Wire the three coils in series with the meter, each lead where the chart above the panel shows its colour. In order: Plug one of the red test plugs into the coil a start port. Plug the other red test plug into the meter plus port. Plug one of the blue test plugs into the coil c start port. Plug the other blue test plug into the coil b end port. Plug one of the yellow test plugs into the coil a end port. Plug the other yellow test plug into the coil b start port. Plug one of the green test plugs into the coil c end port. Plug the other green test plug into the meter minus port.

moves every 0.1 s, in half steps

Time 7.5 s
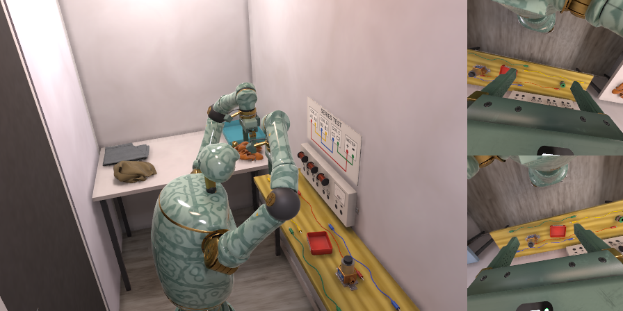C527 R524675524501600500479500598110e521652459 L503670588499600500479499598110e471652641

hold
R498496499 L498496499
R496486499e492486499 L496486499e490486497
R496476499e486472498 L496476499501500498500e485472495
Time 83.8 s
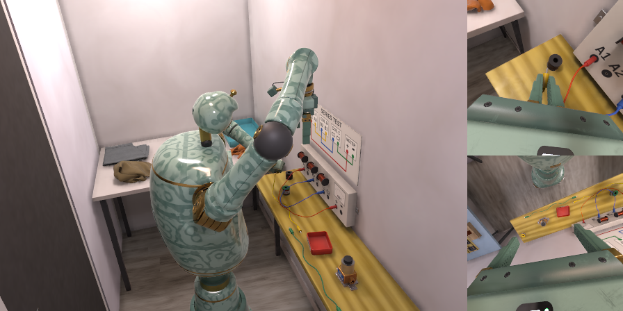C527 R542625510500600500493500600110e515599449 L542749668538574555582501443010e467670667

L538486470498534500500
L538488468498534500500
L538488468500536500500
L538490470500536500500
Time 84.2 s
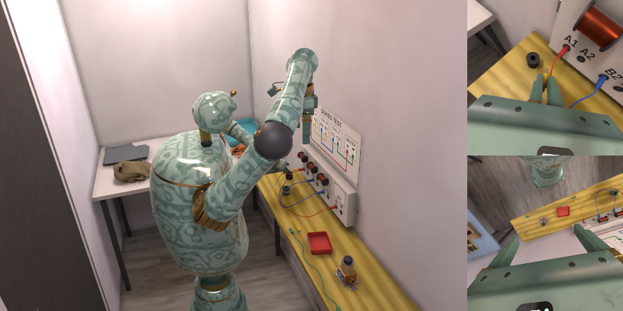C527 R542625510500600500493500600110e515599449 L551746661551574543564501423010e467669667

L535492474500536500500
L536498478498536500500
L536502482498536500500
L535508488500534500500
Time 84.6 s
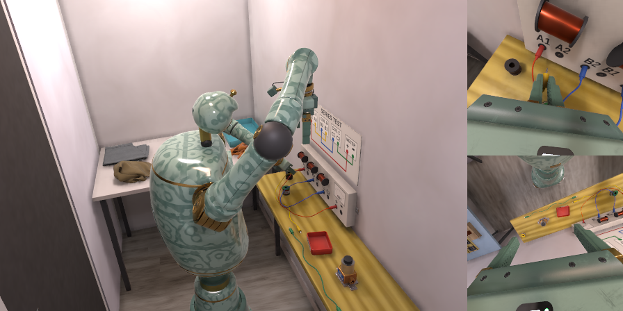C527 R542625510500600500493500600110e515599449 L559746657561575527541500409010e468669667

L534514494500534500500
L529516497500528500500
L522514500500520498500
L512508502500512498500
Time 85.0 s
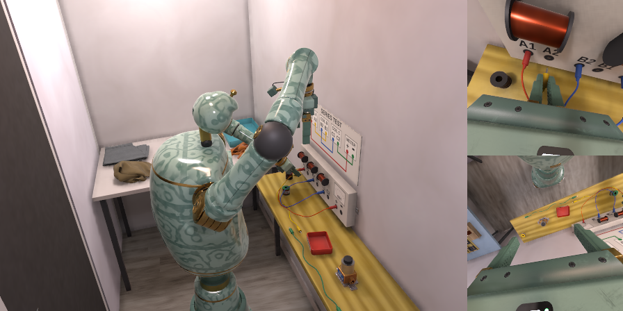C527 R542625510500600500493500600110e515599449 L565749656565574516523500403010e470672667

L504504501500506500500
hold
hold
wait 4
L511498504500498500500
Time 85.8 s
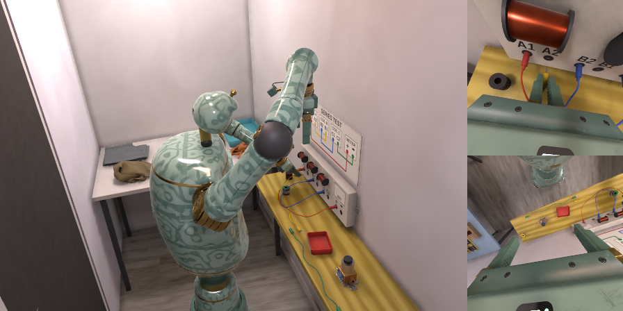C527 R542625510500600500493500600110e515599449 L565750656565574515522500402010e470672667

L525496507500494498500
L528498505
L521498506e519502497
L520498504e517502497
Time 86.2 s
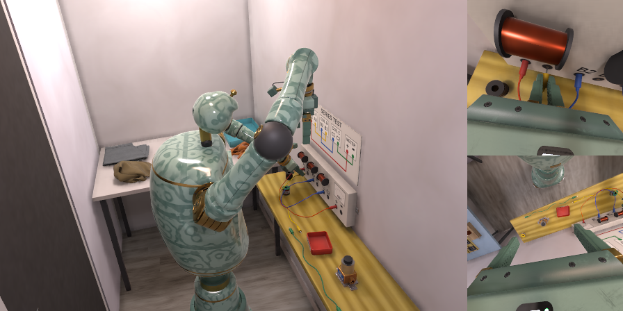C527 R542625510500600500493500600110e515599449 L571750657566574516524500403010e473674666

L519496506
L522498504
L525496507
L521496506
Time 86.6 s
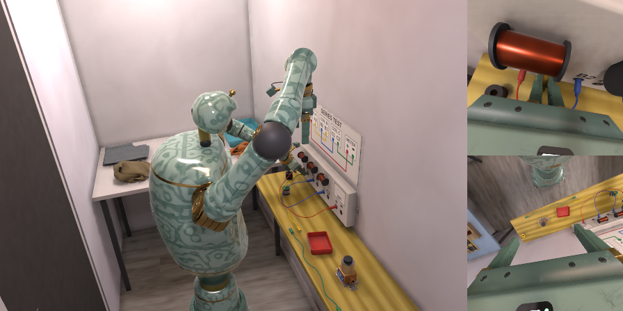C527 R541625510501600500493500600110e515599449 L573749658564575516524500403011e476675666

hold
hold
hold
hold
L523496506
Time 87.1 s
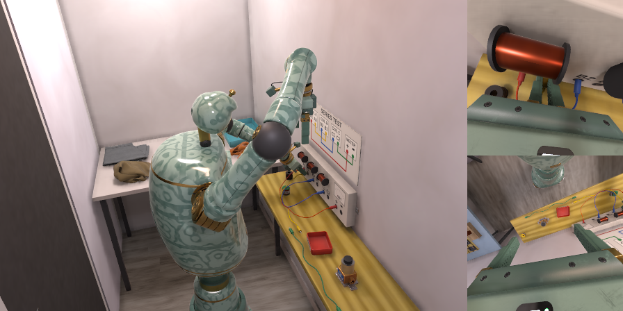C527 R541625510501600500493500600110e515599449 L573749658564575516524500403011e476675665

L529496507
hold
hold
L524496504
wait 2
L514496502
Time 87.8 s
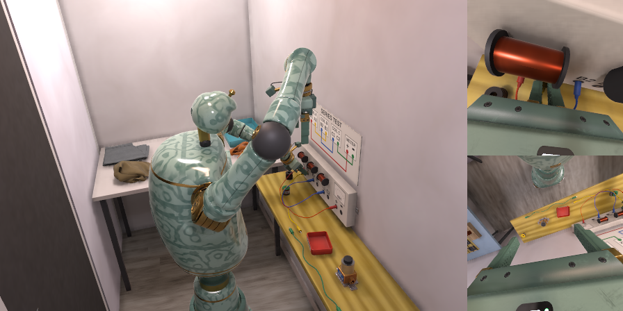C527 R541625510501600500493500600110e515599449 L574749658564575516524500403011e477675665

L504498501
L500498498
L496498497
L496498497
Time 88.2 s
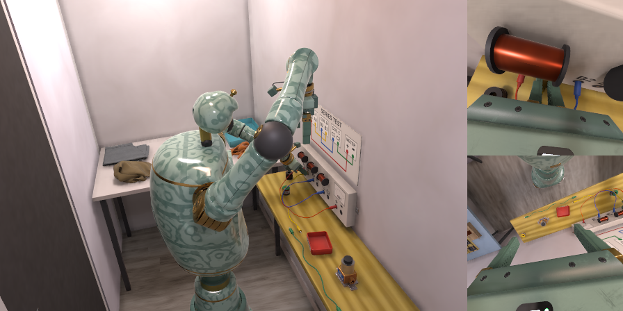C527 R542625510500600500493500600110e515599449 L574749658565574517524500403011e476675666

hold
hold
L498498498500500500510
L500500498500500500512
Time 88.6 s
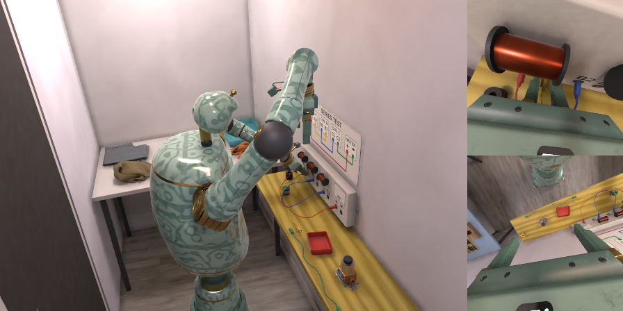C527 R542625510500600500493500600110e515599449 L574749658566574517525500403023e476675666

hold
L498498500500500500513
L490486498
L479472494500502500500
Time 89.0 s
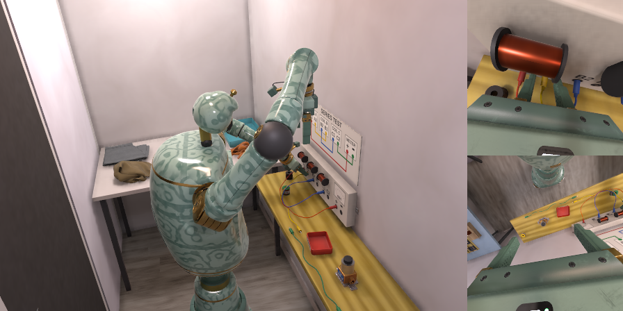C527 R542625510500600500493500600110e515599449 L573747658566574517524500403036e475674666

L468464488500510500500
L461464479500518500500
L461472456500526500500
L467484433498532502500
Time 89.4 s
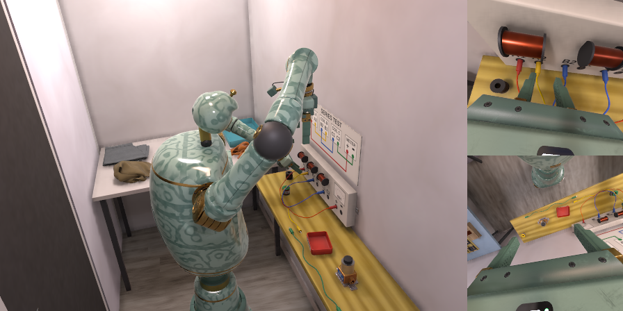C527 R542625510500600500493500600110e515599449 L564741651568573506509500400036e467667667

L474498416500534502500
L481506405500536500500
L486512398498536500500
L488516398500536502500
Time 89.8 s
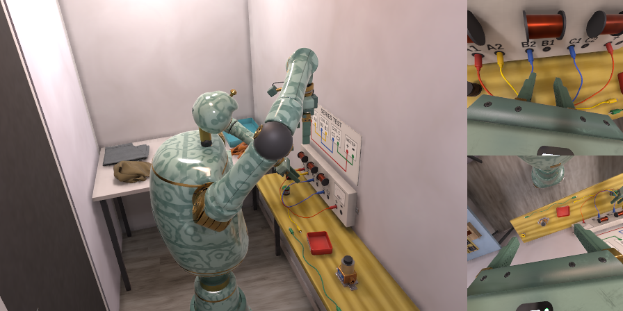C527 R542625510500600500493500600110e515599449 L560742630566574488482500402036e467668667

L488516396500536502500
L486516396500534500500
L486516396500534500500
L486516396498534500500
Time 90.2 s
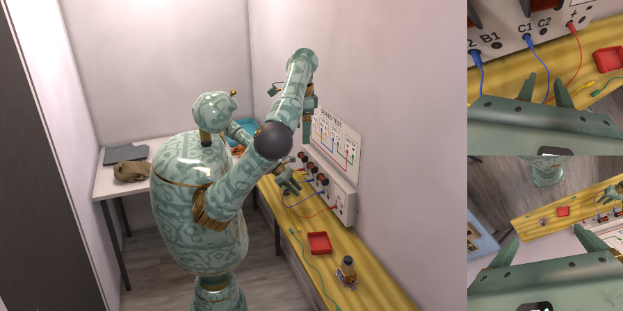C527 R542625510500600500493500600110e515599449 L558746607561574472457501410036e473674666

L486516396498534502500
L486518398500534502500
L488520400500536500500e551534479
L487522404500536500500
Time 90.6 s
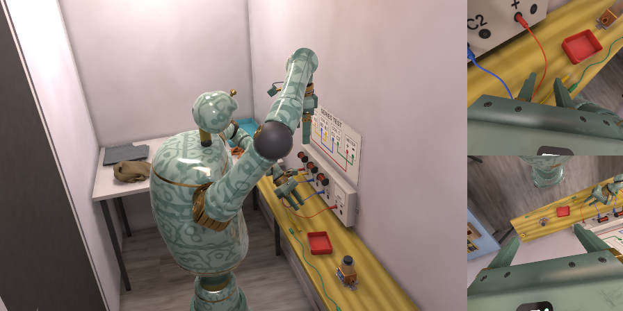C527 R542625510500600500493500600110e515599449 L555750585551574456435500424036e483683662

L487526414500534500500
L487530426500532502500
L492530452500524502500
L496526475500516500500
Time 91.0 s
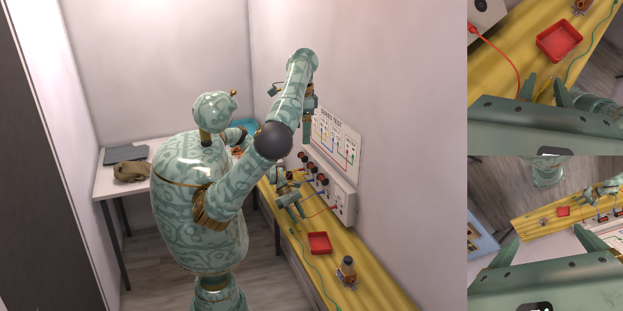C527 R542625510500600500493500600110e515599449 L553757571540575447420500439036e492689657

L497514491
L498504500500502500500
L498500500
hold
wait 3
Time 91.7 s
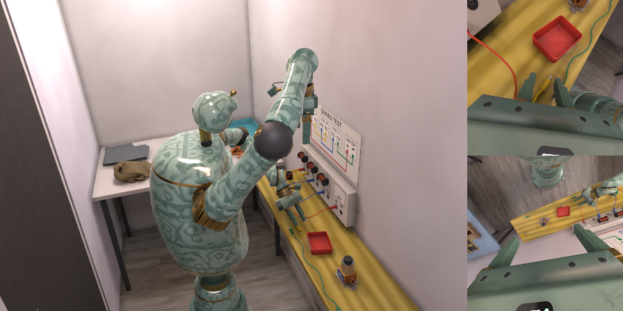C527 R542625510500600500493500600110e515599449 L552758570539574446419500441036e494689656

L496514499500500500495
L494526499
L494526497
L496522497
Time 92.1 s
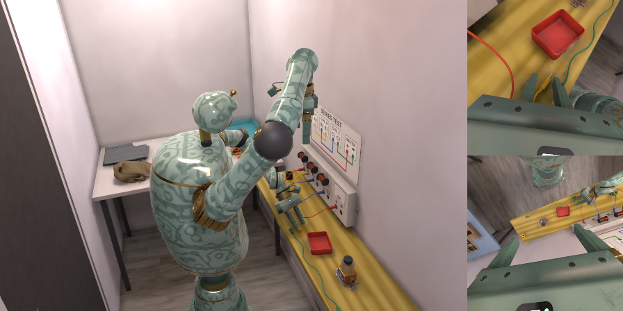C527 R542625510500600500493500600110e515599449 L552762570539574446419500441031e493692655

L498518500
L498514502
L498508500
L500504500
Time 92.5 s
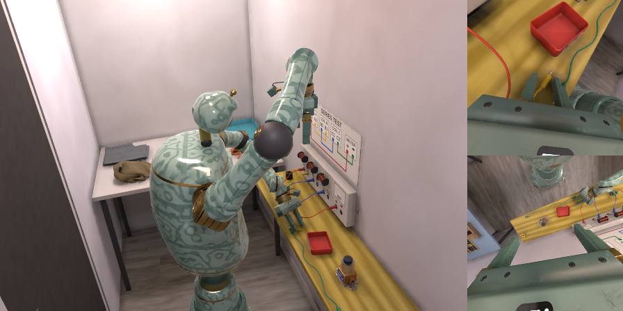C527 R542625510500600500493500600110e515599449 L551766570539574446419500441031e493693654

hold
hold
L500498500500500500469
hold
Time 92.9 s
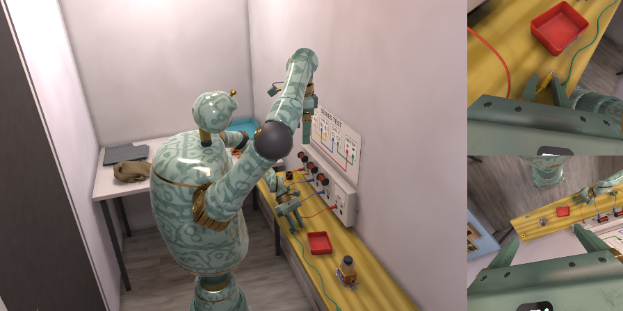C527 R542625510500600500493500600110e515599449 L552766570539574446419500441013e493693654

hold
hold
L500496500
L500480500498498500500
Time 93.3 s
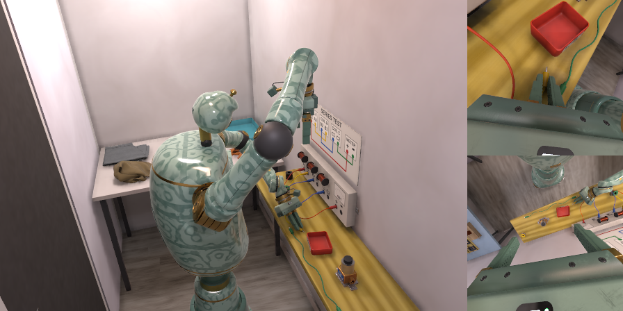C527 R542625510500600500493500600110e515599449 L552766570539574446419500441011e493693654

L500464500498494500500
L501452508500484500500
L505448519500472500500
L510454536500466500500
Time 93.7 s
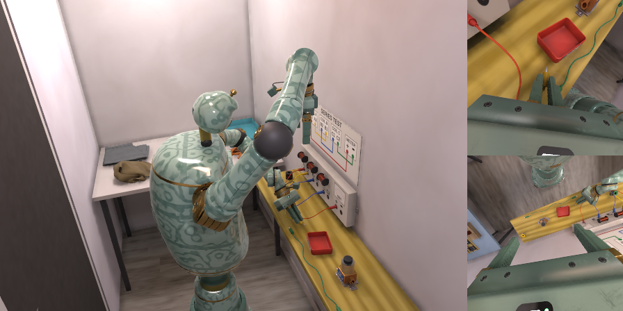C527 R542625510500600500493500600110e515599449 L552756572545574451427500432011e490691657

L513464553500464500500
L515472566500464500500
L517478574500464498500
L518484579502464498500
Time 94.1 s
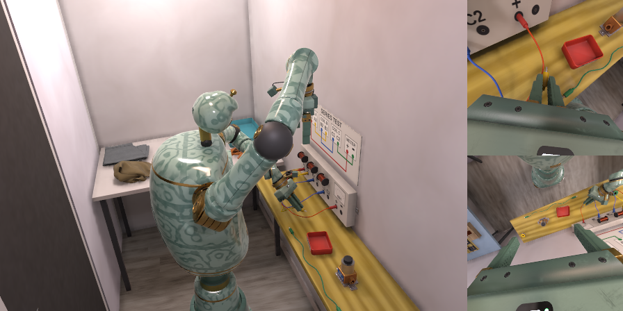C527 R542625510500600500493500600110e515599449 L555750586557574465448499415011e483686661

L518486580502464500500
L518486582500464500500
L518486582500464500500
L518488580500464500500
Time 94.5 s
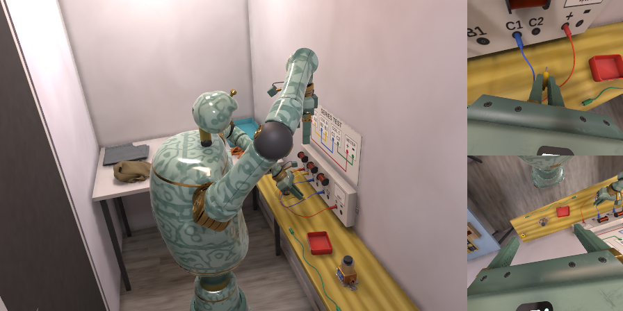C527 R542625510500600500493500600110e515599449 L560747604564574482473499404011e477681664

L518490579500464500500
L521492577502464498500
L524500569502464500500
L530508558500464500500
